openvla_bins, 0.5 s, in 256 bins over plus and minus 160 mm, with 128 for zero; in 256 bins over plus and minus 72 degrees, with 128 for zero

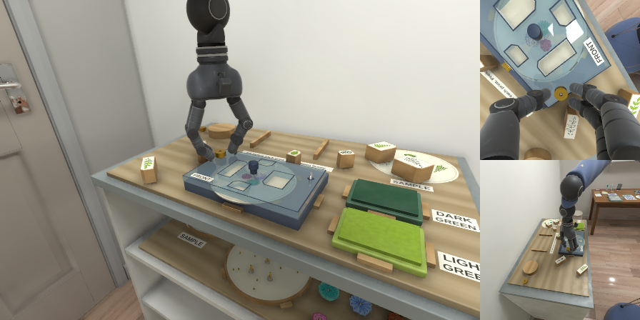R -44 -28 541, 5 90 42, -96 16 -24, 32, tips 0 -28 176, 15 26 178, -15 27 178. Camera 276, -5 -90 -43

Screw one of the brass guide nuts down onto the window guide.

127 127 129 124 43 88 53 128 128 128 128 128 128 128 128 128
